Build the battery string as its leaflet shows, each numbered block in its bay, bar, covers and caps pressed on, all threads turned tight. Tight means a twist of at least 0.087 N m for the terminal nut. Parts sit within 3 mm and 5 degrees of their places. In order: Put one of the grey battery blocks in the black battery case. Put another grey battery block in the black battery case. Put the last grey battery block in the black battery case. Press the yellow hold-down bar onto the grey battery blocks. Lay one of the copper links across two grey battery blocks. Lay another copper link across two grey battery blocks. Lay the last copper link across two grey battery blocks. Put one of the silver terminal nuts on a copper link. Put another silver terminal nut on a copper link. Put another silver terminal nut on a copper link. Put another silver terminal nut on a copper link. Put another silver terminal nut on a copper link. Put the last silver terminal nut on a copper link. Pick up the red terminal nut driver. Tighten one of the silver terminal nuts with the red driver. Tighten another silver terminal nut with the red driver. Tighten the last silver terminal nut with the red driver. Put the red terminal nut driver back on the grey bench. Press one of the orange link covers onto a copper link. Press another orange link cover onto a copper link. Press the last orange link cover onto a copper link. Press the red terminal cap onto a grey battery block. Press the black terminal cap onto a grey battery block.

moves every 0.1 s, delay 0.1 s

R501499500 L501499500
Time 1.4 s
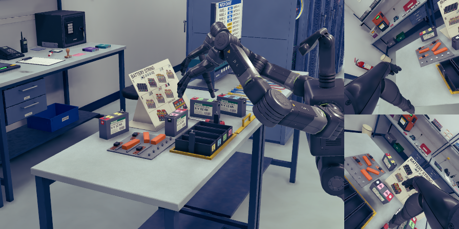C518 R528624786500600500402500518096t515488623i521606624m504606625r487607622l472604602e605622818 L524616672500600500598500482096t515512623i521394624m504394625r487393622l472396602e581610609

R501491500 L501492500
R502478500500501500500 L502481500
R503480505500511500500 L508483493500501500500
R505498513500525500500e505488500 L518495481500503500500
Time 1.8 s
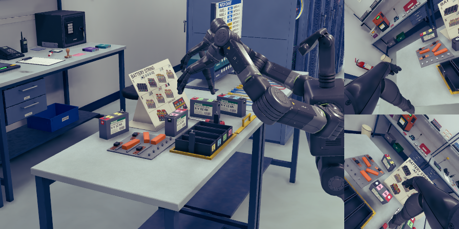C518 R528619786500600500402500520096t515488623i521606624m504606625r487607622l472604602e604619817 L524612672500600500598500482096t515512623i521394624m504394625r487393622l472396602e581608610

R506515519500535500500e510489506 L525512469500504500500
R507523521501537501500e511489507 L529525465500504500500
R506527521501538500500e507488502 L530532463500504500500
R506528521500538500500e504486498 L531533463500505500500
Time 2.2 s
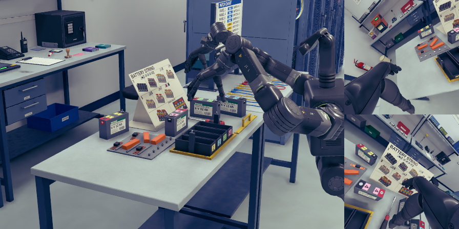C518 R530626794500600500423500564096t515488623i521606624m504606625r487607622l472604602e607614818 L534619659500600500597500477096t515512623i521394624m504394625r487393622l472396602e587614599

R506527520500538500500e502484494 L531532463500505500500
R506527521500538500500e499485491 L531532464500505499500
R506527522500538500500e496488489 L530532465500504499500
R506528522500538500500e493489486 L529531466500504500500
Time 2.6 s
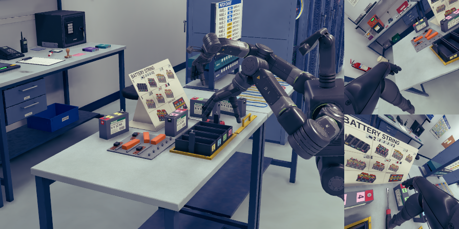C518 R532638803500600500469500595096t515488623i521606624m504606625r487607622l472604602e609608816 L547633643500600500595500470096t515512623i521394624m504394625r487393622l472396602e604626583

R506527521500538500500e491492484 L524525473500504500500
R506527522500538500500e487495482 L518518480
R505524520500534500500e488497483 L510509489500501499500
R504519516500527500500e489499485 L504502497
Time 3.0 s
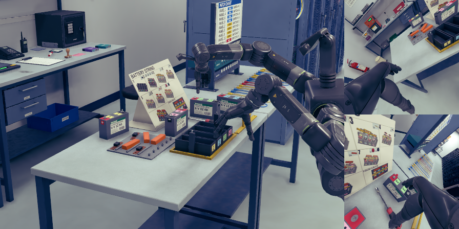C518 R535650811500600500523500597096t515488623i521606624m504606625r487607622l472604602e605605810 L555643632499600500594501466096t515512623i521394624m504394625r487393622l472396602e622635574

R503512511500517500500
R502505505500507500500
hold
L502498500
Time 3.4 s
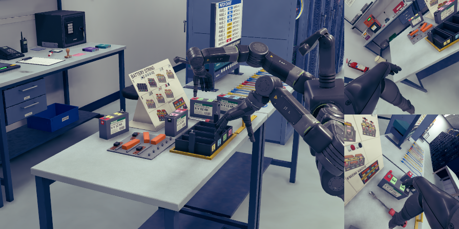C518 R535654815500600500543500590096t515488623i521606624m504606625r487607622l472604602e602606806 L556643632500600500594500466096t515512623i521394624m504394625r487393622l472396602e624635574

hold
hold
R501499501
R502498501 L502498502
hold
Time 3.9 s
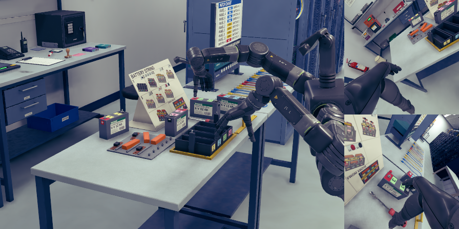C518 R535654815500600500543500590096t515488623i521606624m504606625r487607622l472604602e602606806 L556643632500600500594500466096t515512623i521394624m504394625r487393622l472396602e624635574

hold
R501499501
hold
B500498500
B499489499
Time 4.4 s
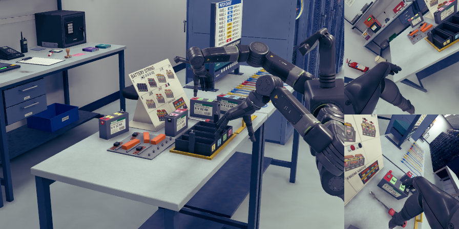C518 R535654815500600500543500590096t515488623i521606624m504606625r487607622l472604602e602605806 L556643632500600500594500466096t515512623i521394624m504394625r487393622l472396602e624635574

B496474496
B494462495
B494458494
B496465495
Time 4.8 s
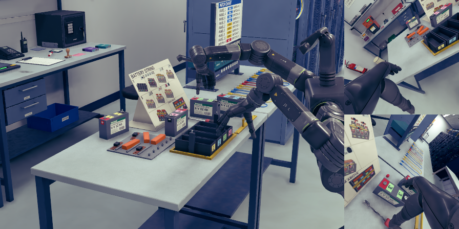C518 R540654827500600500544500590096t515488623i521606624m504606625r487607622l472604602e606606816 L559643644500600500594500465096t515512623i521394624m504394625r487393622l472396602e625635583

B498480497
hold
hold
hold
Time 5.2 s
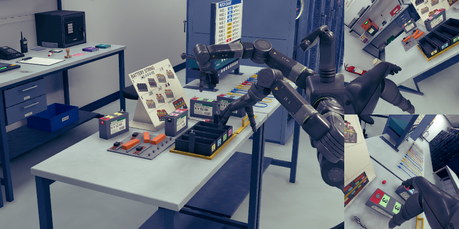C518 R544654836500600499544501590096t515488623i521606624m504606625r487607622l472604602e610605826 L561643653500600500593500464096t515512623i521394624m504394625r487393622l472396602e628635593

hold
hold
hold
hold
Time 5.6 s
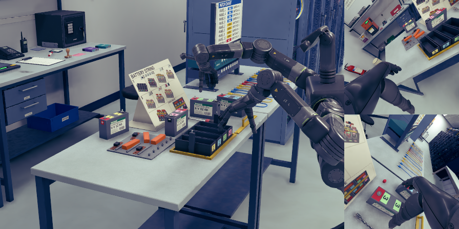C518 R543654836500600499544500590096t515488623i521606624m504606625r487607622l472604602e610605825 L561643652500600500593500464096t515512623i521394624m504394625r487393622l472396602e627635593

hold
hold
hold
hold
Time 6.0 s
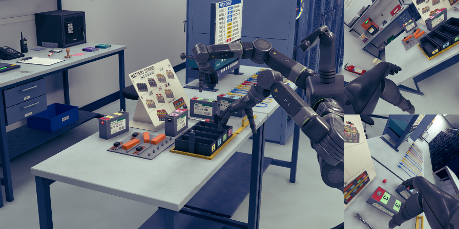C518 R543654835500600500544500590096t515488623i521606624m504606625r487607622l472604602e610605825 L560643652500600500593500464096t515512623i521394624m504394625r487393622l472396602e627635593

R501500501
R501501500499501501500
R500502499498502503500
R500503498497503504500
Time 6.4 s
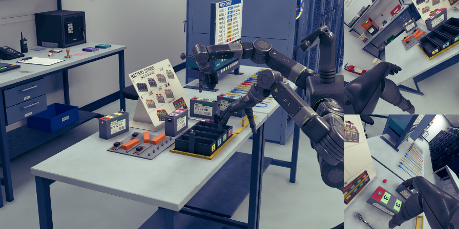C518 R543654835499600499545501589096t515488623i521606624m504606625r487607622l472604602e610606825 L560643652500600500593500464096t515512623i521394624m504394625r487393622l472396602e627635593

R500505497496503505500e503499504
R499506496494504506500e504498504
R498507495493506507500e504500505
R498508493492508508500e504501506
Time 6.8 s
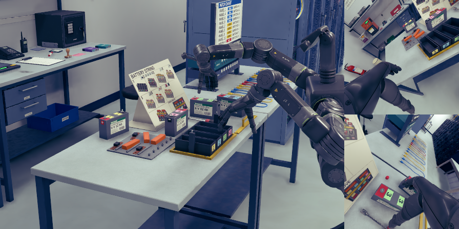C518 R542657833491599492550511586096t515488623i521606624m504606625r487607622l472604602e611605827 L560643652500600500593500464096t515512623i521394624m504394625r487393622l472396602e627635593

R498509491491509509500e505500507
R498509490490510509500e505500507
R498509488488512509500e506501508
R498509486487514509500e506503509
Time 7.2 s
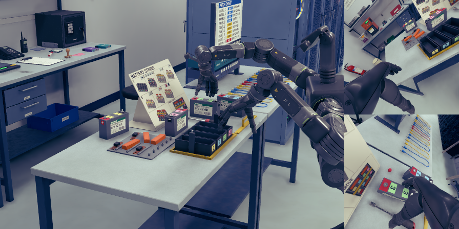C518 R540661828477596482559529576096t515488623i521606624m504606625r487607622l472604602e613606830 L560643652500600500593500464096t515512623i521394624m504394625r487393622l472396602e627635593

R498508485485516509500e509502510
R497510482483519510500e508503511
R496514479481521509500e508505512
R495516477478523508500e510507514
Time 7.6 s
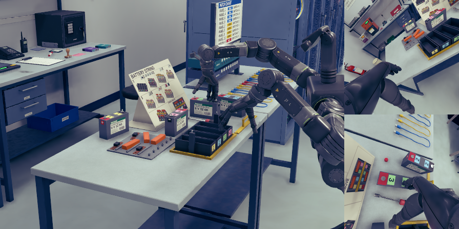C518 R538661822459587472570550552096t515488623i523607624m506603624r488607621l472604602e616605833 L561643652500600500593500464096t515512623i521394624m504394625r487393622l472396602e627635593

R495519475475525507500i496496502m498502501e512508516
R495522473472529506500m499500500e514513520
R496511479471532505500i496511497e517512522
R500494479470533503500i498504499m501500500e519507520
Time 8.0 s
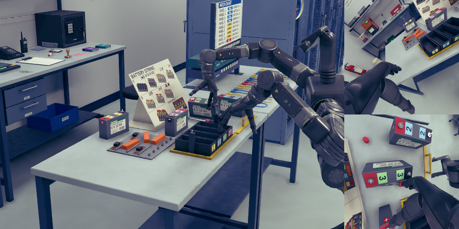C518 R535665811441573467576564505096t515488623i522604625m503606626r488607622l472604602e619607837 L560644652500600500593500464096t515512623i521394624m504394625r487393622l472396602e627635593

R502488478469534499500i500501500m501500500e517504516
R502486478468536495500i501500500e517505515
R500485480466536492500e517507515
R497484482464537489500e516508514
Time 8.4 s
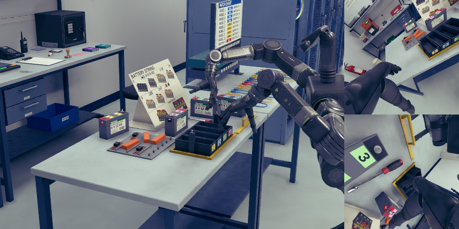C518 R535660802427562472564550442096t515488623i521605625m504606625r488607622l472604602e626609844 L561643652500600500593500464096t515512623i521394624m504394625r487393622l472396602e627635593

R494482485462539486500e515508513
R491482489460539485500e515508512
R488486495463537487500e512510511
R483494501469534490500
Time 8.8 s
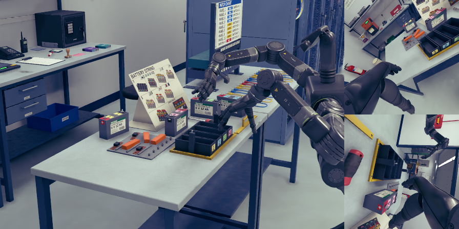C518 R531653797425564480522495403096t515488623i521604625m504606625r488607622l472604602e632612849 L561643652500600500593500464096t515512623i521394624m504394625r487393622l472396602e627635593

R479502506478530495500
R476510509487527500500
R475515512495524505500
R475518514503522509500
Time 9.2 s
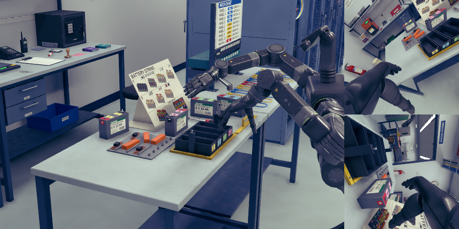C518 R522655800423564494480468408096t515488623i521604625m504606625r488607622l472604602e634615851 L561643652500600500593500464096t515512623i521394624m504394625r487393622l472396602e627635593

R476518515510519512500
R479516514515518515500
R482512513517517516500
R485509511518516517500
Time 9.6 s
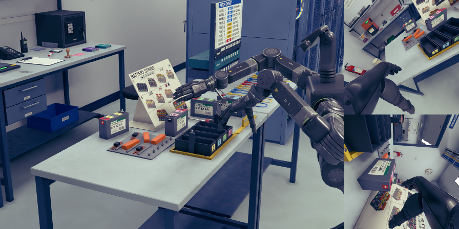C518 R512662807416548525459475412096t515488623i521604625m504606625r488607622l472604602e629620850 L561643652500600500593500464096t515512623i521394624m504394625r487393622l472396602e627635593

R489505509518515517500
R493501507517516518500
R496495505514516518500
R498492501512516517500
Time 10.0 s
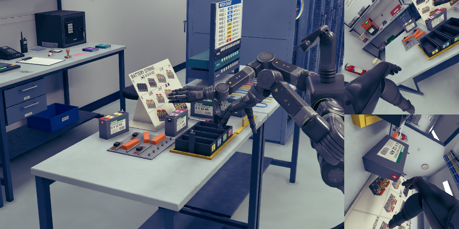C518 R507663812417518553444484418096t515488623i521604625m504606625r488607622l472604602e622625847 L561643652500600500593500464096t515512623i521394624m504394625r487393622l472396602e627635593

R499488499509517516500
R500484497506519516500e475506478
R500478495504522515500e471501471
R499468493503525512500e469491463
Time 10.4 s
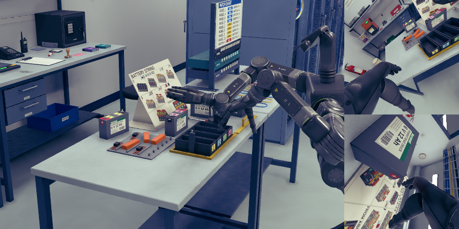C518 R507657812432493573429478433096t515488623i521604625m504606625r488607622l472604602e613630840 L561643652500600500593500464096t515512623i521394624m504394625r487393622l472396602e627635593

R500458494503529508500e470478456
R504452498502530503500e477467456
R509455505499528499500e486464462
R513459513494526499500e495463468
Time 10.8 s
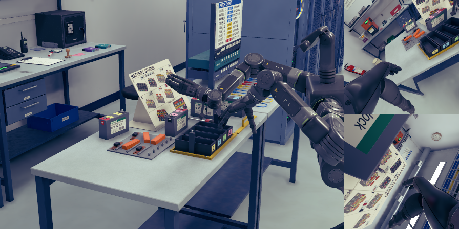C518 R509640811467485593411473464096t515488623i521604625m504606625r488607622l472604602e602622824 L560643652500600500593500464096t515512623i521394624m504394625r487393622l472396602e627635593

R517468520489523500500e500466476
R519477525483522502500e503471482
R520486527479521505500e505477488
R522492528476520510500e505480491
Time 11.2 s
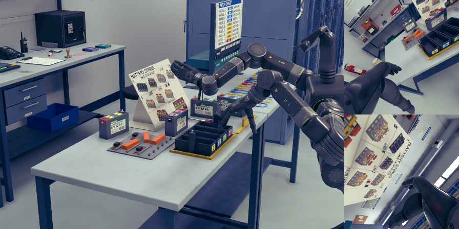C518 R517629819500503600405470501096t515488623i521604625m504606625r488607622l472604602e601609813 L561643652500600500593500464096t515512623i521394624m504394625r487393622l472396602e627635593

R523500528473520514500e506484496
R522504526472521517500e506487498
R522508524472522520500e505491501
R521511521474523521500e505494503
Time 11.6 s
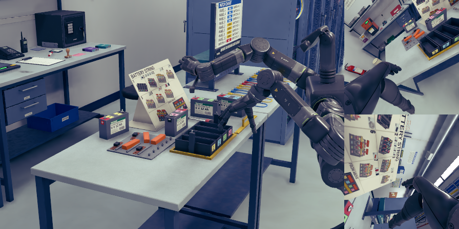C518 R527632830523542588419459542096t515488623i521604625m504606625r488607622l472604602e604601812 L561643652500600500593500464096t515512623i521394624m504394625r487393622l472396602e627635593

R519511518476523522500e505495504
R517510515478523521500e505496505
R516509511481523520500e504497504
R515508509483523519500e504497504
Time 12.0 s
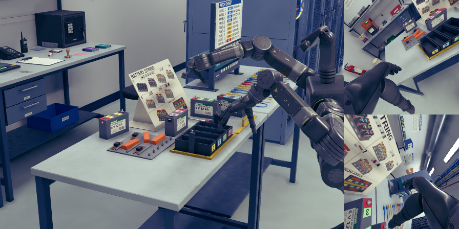C518 R534638835529576558453459578096t515488623i521604625m504606625r488607622l472604602e606599814 L560643652500600500593500464096t515512623i521394624m504394625r487393622l472396602e627635593

R513507507484522518500e504497504
R511504505486521517500e504497504
R511503504487521515500e503498504
R510503503489520513500e503498503
